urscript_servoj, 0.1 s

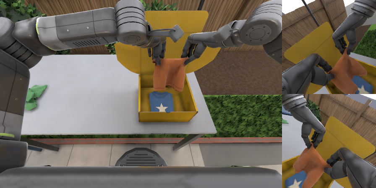R joints 79 63 -59 120 80 -66 33, 446 -182 335, 4 21 -98, 88 45 14, 3, tips 16 36 125, 21 55 127, 3 53 127, -13 47 122, -28 49 109. L joints 98 21 -83 110 62 -70 70, 445 -76 336, 5 -20 -98, -88 45 -14, 2, tips 17 -35 125, 22 -53 126, 6 -51 128, -13 -47 122, -28 -49 109. Torso joints 330. Base. Head 0 54. Camera 73 -2 630, 57 0 -82, 0 -100 0
servoj([1.3730, 1.0972, -1.0344, 2.0961, 1.4040, -1.1600, 0.5682]) # right
rq_move(248) # right
set_thumb([0.016, 0.036, 0.125]) # right
set_index([0.021, 0.055, 0.127]) # right
set_middle([0.003, 0.053, 0.127]) # right
set_ring([-0.013, 0.047, 0.122]) # right
set_little([-0.028, 0.049, 0.109]) # right
servoj([1.7075, 0.3717, -1.4437, 1.9113, 1.0850, -1.2132, 1.2146]) # left
rq_move(249) # left
set_thumb([0.017, -0.035, 0.125]) # left
set_index([0.022, -0.053, 0.126]) # left
set_middle([0.006, -0.051, 0.128]) # left
set_ring([-0.013, -0.047, 0.122]) # left
set_little([-0.028, -0.049, 0.109]) # left
set_torso([0.330])
set_base([0.000, 0.000, 0.0000])
set_head([0.0015, 0.9494])

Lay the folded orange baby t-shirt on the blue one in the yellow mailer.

servoj([1.3461, 1.1094, -1.0433, 2.1203, 1.3344, -1.1173, 0.5685]) # right
rq_move(255) # right
set_thumb([0.020, 0.070, 0.108]) # right
set_index([0.019, 0.031, 0.116]) # right
set_middle([0.005, 0.040, 0.120]) # right
set_little([-0.027, 0.049, 0.109]) # right
servoj([1.6938, 0.3675, -1.4694, 1.9286, 1.0040, -1.2062, 1.2350]) # left
rq_move(255) # left
set_thumb([0.019, -0.070, 0.109]) # left
set_index([0.018, -0.031, 0.116]) # left
set_middle([0.005, -0.037, 0.120]) # left
set_ring([-0.013, -0.047, 0.121]) # left
set_base([0.000, 0.000, 0.0001])
set_head([0.0019, 0.9476])
